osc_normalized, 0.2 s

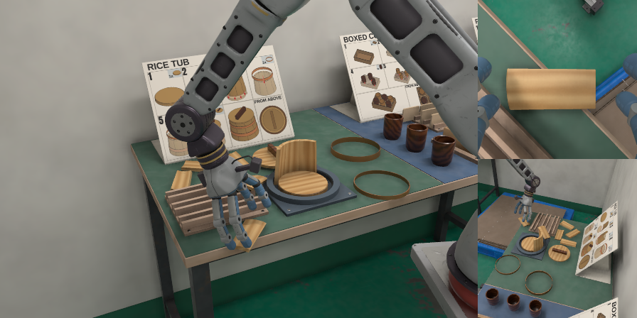R 697 -220 49, -39 6 -92, 39 91 -11, 109, tips 18 -62 147, 18 63 147, -18 62 147, -18 -63 146. Camera 724 543 562, -1 -90 -44, -100 4 -5

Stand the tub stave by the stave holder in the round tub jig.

[0.012, 0.098, 0.020, -0.402, 0.080, 0.069, -0.73, 0.000, 0.000, 0.000, 0.000, 0.000, 0.000, 0.000, 0.000, 0.000, 0.000, 0.000, 0.000]
